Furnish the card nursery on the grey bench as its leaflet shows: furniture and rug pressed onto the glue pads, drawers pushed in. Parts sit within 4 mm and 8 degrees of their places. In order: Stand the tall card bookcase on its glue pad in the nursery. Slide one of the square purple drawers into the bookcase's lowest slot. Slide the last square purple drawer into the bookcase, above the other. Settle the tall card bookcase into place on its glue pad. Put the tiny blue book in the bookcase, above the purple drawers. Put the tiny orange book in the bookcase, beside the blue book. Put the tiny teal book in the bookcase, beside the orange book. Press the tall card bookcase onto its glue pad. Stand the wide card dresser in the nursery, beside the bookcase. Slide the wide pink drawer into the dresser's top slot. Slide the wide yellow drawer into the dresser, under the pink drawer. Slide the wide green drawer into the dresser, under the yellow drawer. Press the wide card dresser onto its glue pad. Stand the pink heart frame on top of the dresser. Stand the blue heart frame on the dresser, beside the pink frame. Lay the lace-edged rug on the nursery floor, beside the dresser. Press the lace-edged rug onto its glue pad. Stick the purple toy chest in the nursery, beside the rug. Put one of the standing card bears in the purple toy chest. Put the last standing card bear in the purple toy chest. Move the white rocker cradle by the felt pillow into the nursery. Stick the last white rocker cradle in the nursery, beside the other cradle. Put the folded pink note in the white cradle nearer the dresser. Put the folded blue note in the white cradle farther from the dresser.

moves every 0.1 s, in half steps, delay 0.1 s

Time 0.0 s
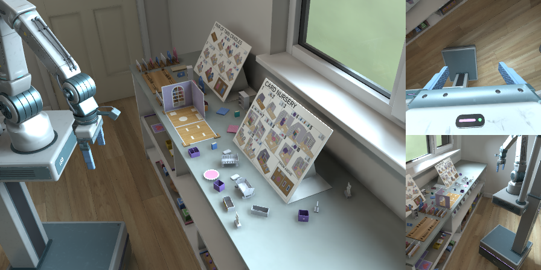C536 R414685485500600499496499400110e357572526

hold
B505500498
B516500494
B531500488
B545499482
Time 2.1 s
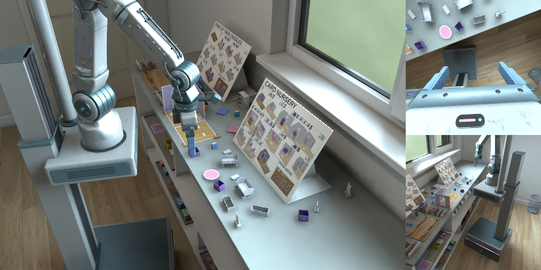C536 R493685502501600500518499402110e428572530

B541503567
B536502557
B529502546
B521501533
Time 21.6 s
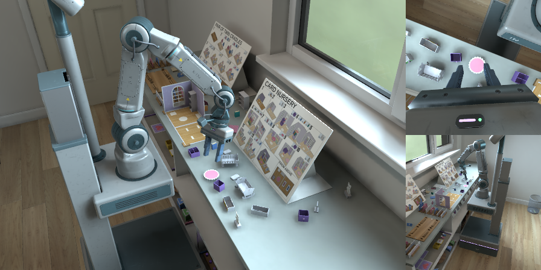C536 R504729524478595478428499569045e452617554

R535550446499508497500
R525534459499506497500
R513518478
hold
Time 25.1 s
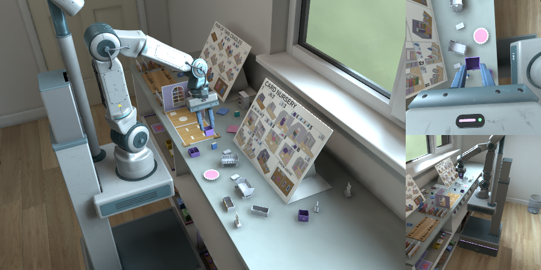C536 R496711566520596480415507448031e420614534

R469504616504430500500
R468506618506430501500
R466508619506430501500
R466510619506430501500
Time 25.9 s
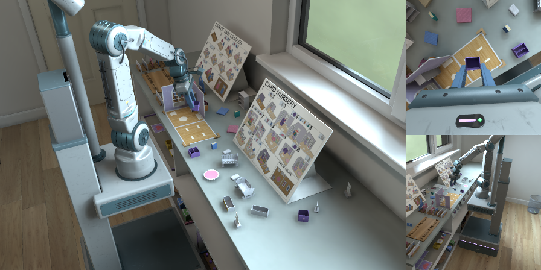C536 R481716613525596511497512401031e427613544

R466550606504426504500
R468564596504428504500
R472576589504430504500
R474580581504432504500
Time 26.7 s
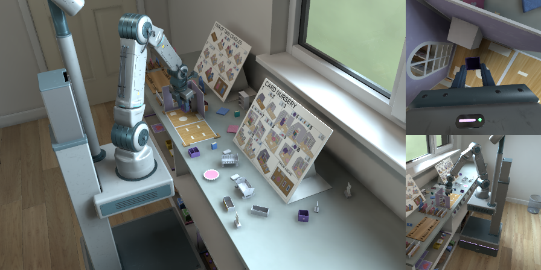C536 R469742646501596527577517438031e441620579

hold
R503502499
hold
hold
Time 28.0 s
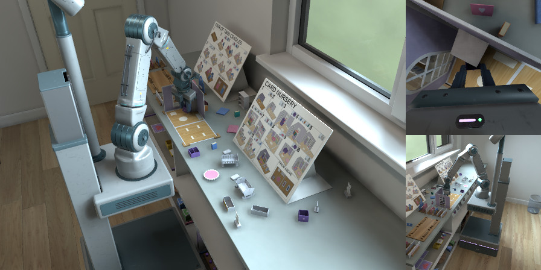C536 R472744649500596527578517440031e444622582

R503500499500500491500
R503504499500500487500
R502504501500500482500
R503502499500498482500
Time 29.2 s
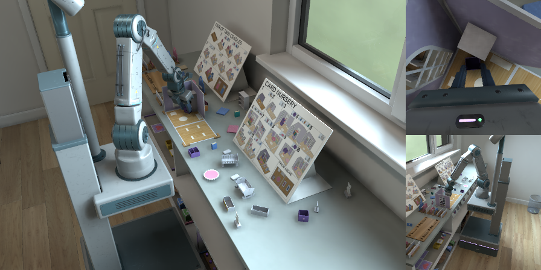C536 R472746649519594528581501441041e434621585

hold
hold
R498500499
R493500492
R488500483
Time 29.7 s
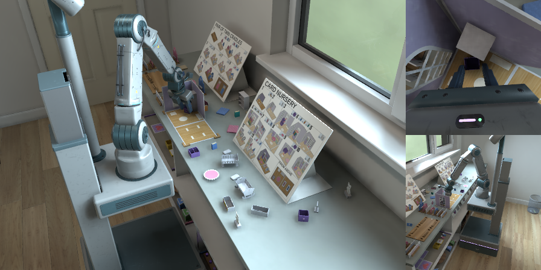C536 R472746649519594528581501441039e434621585

R486498480
R486498482
R492500489
R500502496500504500500
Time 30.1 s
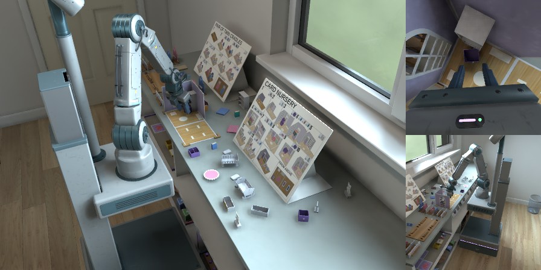C536 R469745645519594528581501441039e432620582

R508506493496514503500
R512510486491524505500
R515514483490530506500
R514512485492528507517
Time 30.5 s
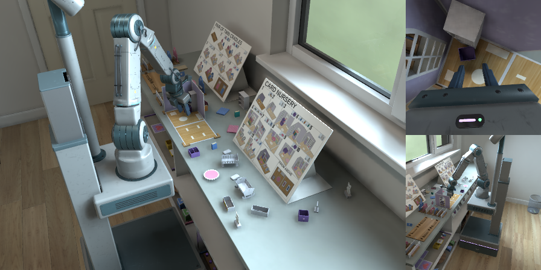C536 R471747643520596522572501431039e431621586

R510508489496516504500
R504502497499506502500
hold
hold
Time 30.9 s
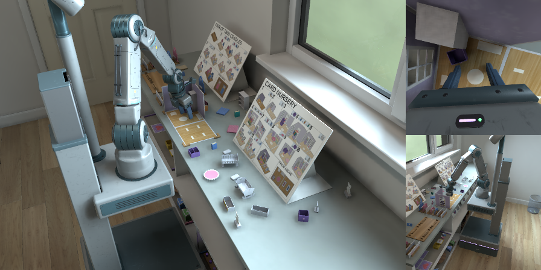C536 R473748642519597517565501424056e431622587

R502500505500502500500
R504500511500508500500
R501500512500518500500
R496500512500526500500
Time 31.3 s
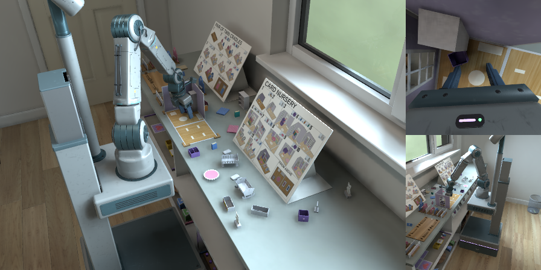C536 R473749643520597516561501421056e430623589

R496498513500528500500
R496498512500526500500
R497500505500516500500
hold
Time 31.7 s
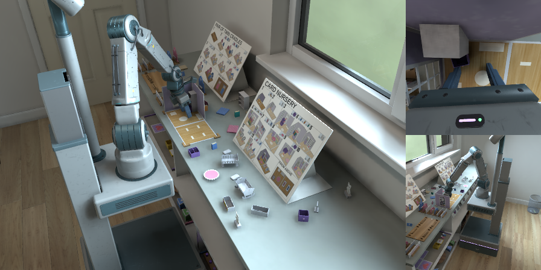C536 R472748646522597512545501411056e425625592

hold
R503500504500510500500
R503500508500518500500
R501500507500512500500
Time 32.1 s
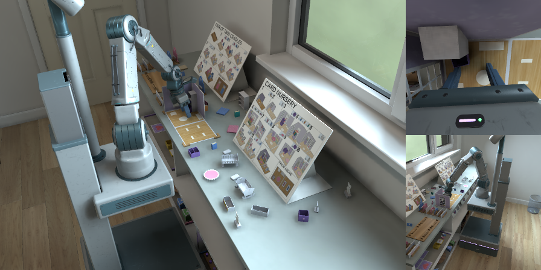C536 R473748646523597511539501408056e424625594

hold
hold
hold
R495500497
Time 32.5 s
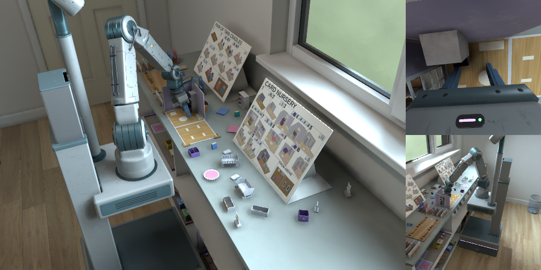C536 R473748647523597510536501407056e423626594

R491500496
R493500496
hold
R502498492498500504500
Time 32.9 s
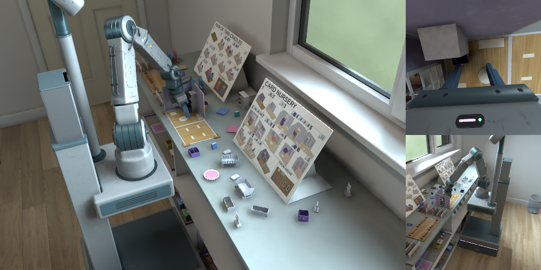C536 R471748646523597510536501407056e423625594

R503498486496500507500
hold
R502500496
R508500502
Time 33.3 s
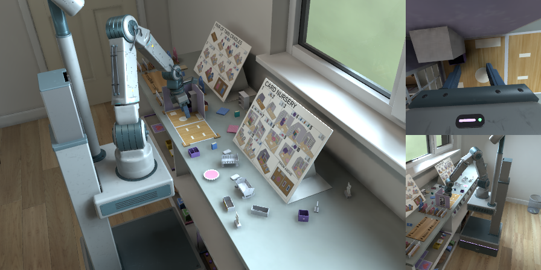C536 R472748644520598509536501407056e425625593

R517500506
R519500507
R517500506
R513500504
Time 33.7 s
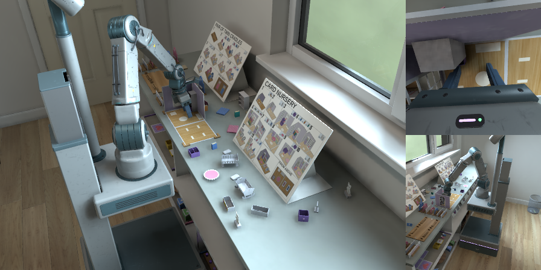C536 R475748645520598509536501407056e427626594

R511500505
hold
hold
hold
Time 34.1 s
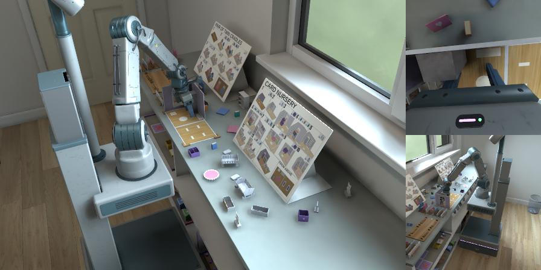C536 R477748646520598509536501407056e428626595

R487496494
R474490489
R472472489
R479458492
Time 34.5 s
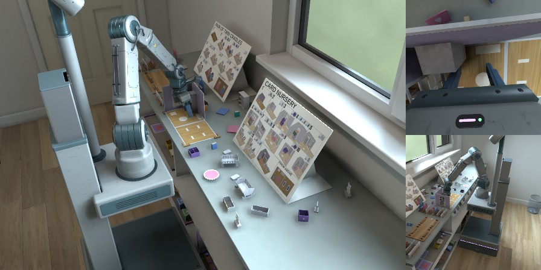C536 R473745645520598509536501407056e425624591

R486456493
R488468496500500500528
R495484497
R500494500
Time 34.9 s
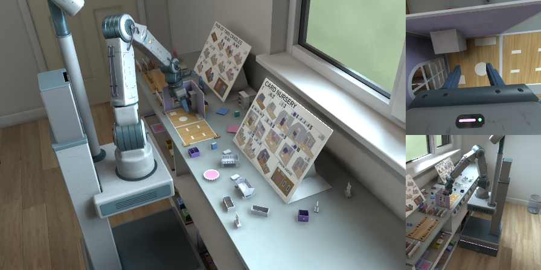C536 R470738644520598509536501407079e423621584

hold
R500500500
hold
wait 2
R512498479499496502500
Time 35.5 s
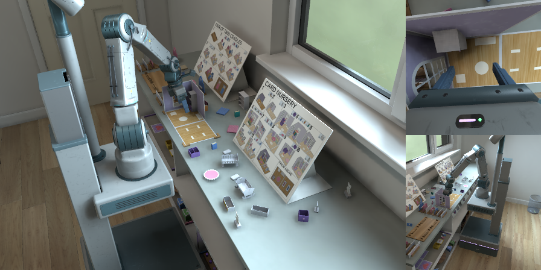C536 R470738644520598509536501407084e423621584

R526496457499494502500
R540494433499490502500
R547494418499488502500
R554494408499488502500
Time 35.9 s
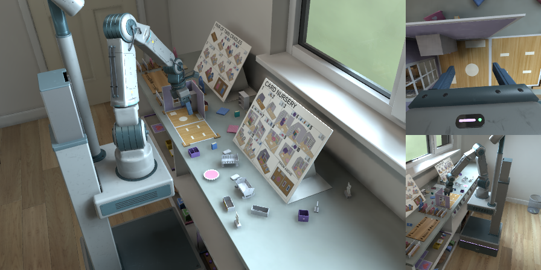C536 R477737633518598509542501409084e429617576

R555494407499486502462
R557496408499486502500
R557496408499486502500
R555496407496486503500
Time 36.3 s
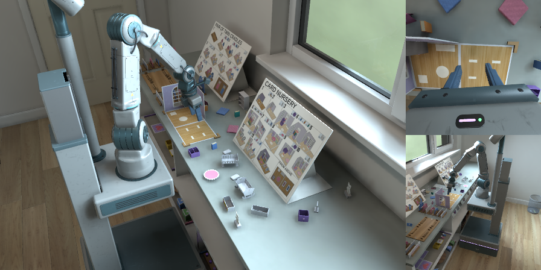C536 R489736613516598511551501414046e435615565

R555498407496486503500
R557498408499486502500
R557498408499486502500
R557500408497486501500
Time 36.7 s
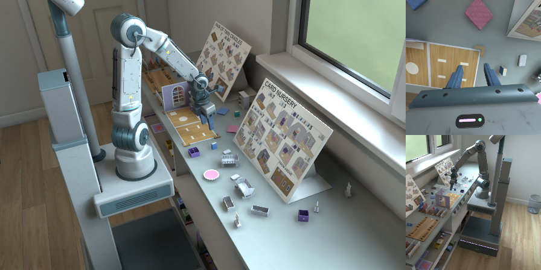C536 R501736592513599511560501420046e439615559

R557500408497486501500e528506507
R558500406497486501500
R558500406497486501500
R558500406497486501500
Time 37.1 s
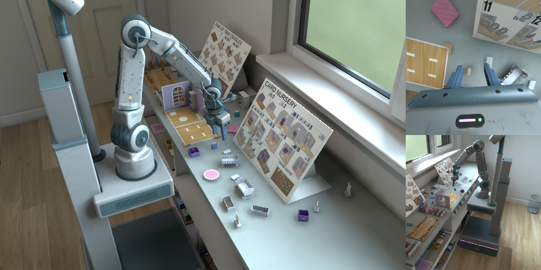C536 R514736572511599511568501426046e446616561

R557500408497486501500
R557500408497486501500
R557500408497486501500
R558498406497486501500
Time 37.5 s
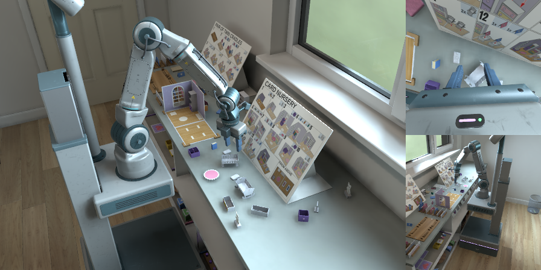C536 R528735549508599510576501435046e459620560

R558498406497486501500e567528491
R558500406497486501500e569530487
R557500408498486499500e567532477
R558500406498486499500
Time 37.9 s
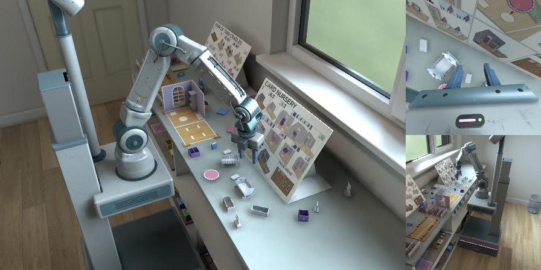C536 R539735531506599509582500443046e474626557

R558502406497486501500
R558502406497486501500
R556502405497486501500
R558502406498488499500
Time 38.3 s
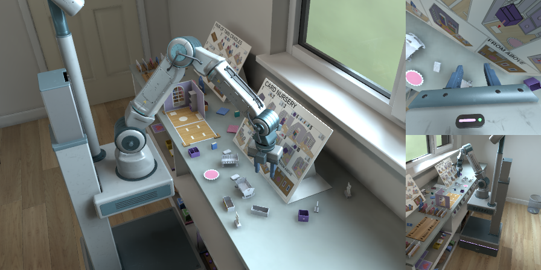C536 R551735510504600509588501452046e487635547

R558504406498488499500e557556448
R558504406498486499500e556562445
R558506406497486501500
R555506407497486501500
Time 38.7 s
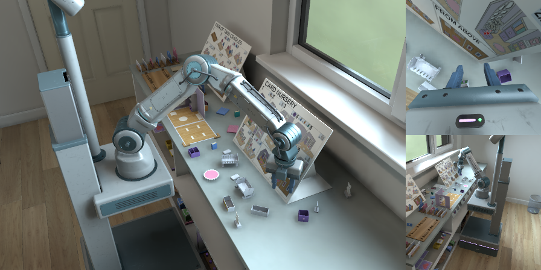C536 R564736490502600508592501461046e499649535

R552508412496488498500
R543506432496490498500
R529504454498494499500
R515500478
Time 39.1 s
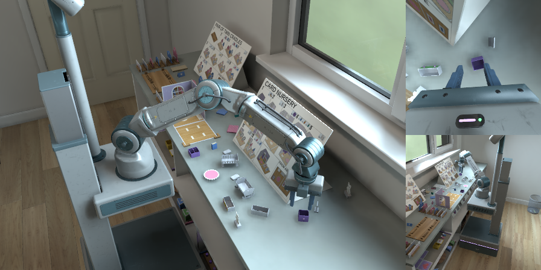C536 R574738473501600506595501469046e506662522

R504500493
R500500500
hold
R500500500500498500500
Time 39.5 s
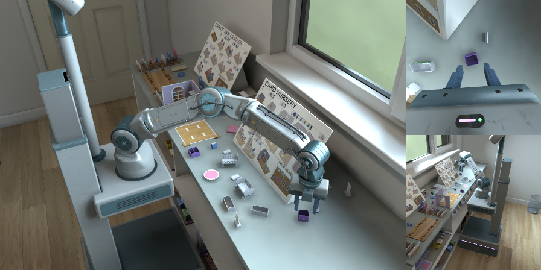C536 R575738471502600506595500469046e506663521

R500504500500488500500
R498512499500480500500
R496522498501480498500
R496526500501484498500
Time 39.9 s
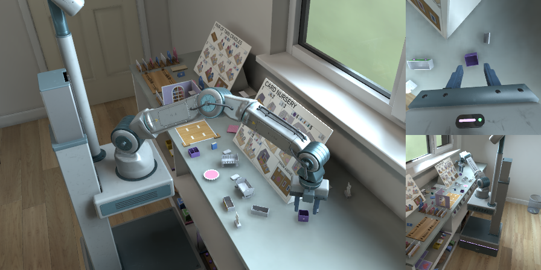C536 R575740471501600506598500481046e506663520

R498526499
R500520500
R500510500
hold
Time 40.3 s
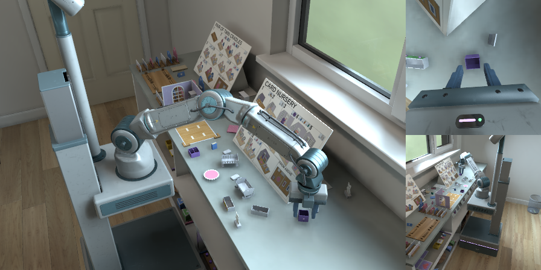C536 R574745471501600507599500484046e506665520

hold
R500500500500500500481
hold
hold
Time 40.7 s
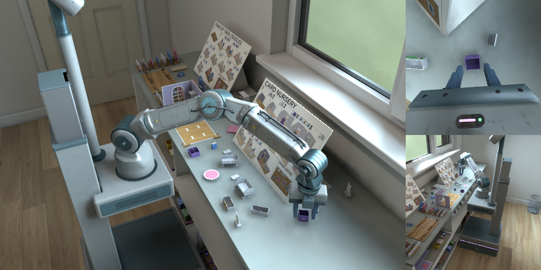C536 R574745471501600507599500484031e506665520

hold
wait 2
R496478503
R488456510e490472520
R465452534500502500500
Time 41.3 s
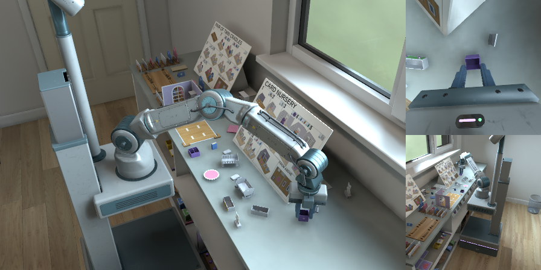C536 R574742471501600507599500484031e505662521

R441462560499504502500
R426464573
R421468575499502502500
R423472576502506501500
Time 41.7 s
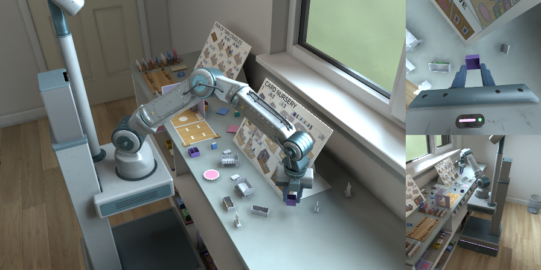C536 R559733486502600506598499482031e494643535

R425474579502508501500
R432478584499510502500e434442557
R434482588499512502500e432450556
R440486591501516503500
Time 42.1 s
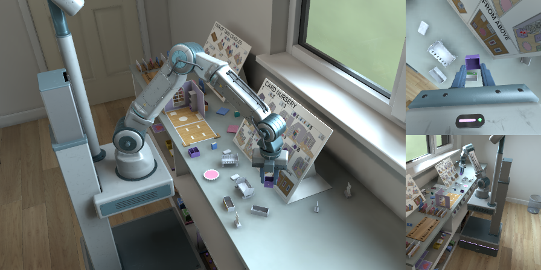C536 R546728501502600506597499476031e479629546

R441490592501518503500
R444494595499518502500
R447494599500520500500
R451496599502522501500
